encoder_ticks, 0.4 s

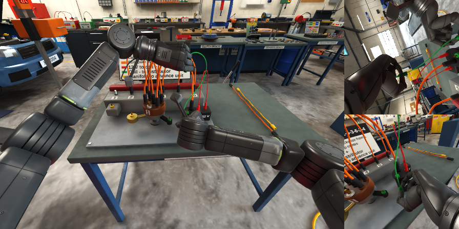R joints 82 25 -79 109 20 -94 142, 595 -43 124, 59 44 -68, 61 -79 3, 1, tips 17 34 106, 20 56 108, 7 45 63, -10 43 56, -22 42 51. L joints 93 14 -49 62 108 -63 -113, 644 -56 333, 70 -60 -38, 65 76 -1, 1, tips 18 -35 106, 19 -56 108, 7 -45 63, -10 -43 56, -22 -42 51. Torso joints 217. Base. Head 0 30. Camera 144 0 498, 80 0 -60, 0 -100 0
2986,2334,1152,3282,2280,975,3665,1,17,34,106,20,56,108,7,45,63,-10,43,56,-22,42,51,3106,2207,1493,2757,3281,1329,761,1,18,-35,106,19,-56,108,7,-45,63,-10,-43,56,-22,-42,51,217,0,0,2048,2047,2389

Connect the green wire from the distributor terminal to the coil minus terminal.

2998,2254,1134,3142,2258,1033,3650,0,18,40,104,20,50,104,7,45,63,-10,43,56,-21,41,51,3107,2207,1493,2758,3281,1329,763,1,18,-39,104,20,-52,105,7,-45,62,-11,-44,55,-21,-41,52,217,0,0,2048,2046,2390
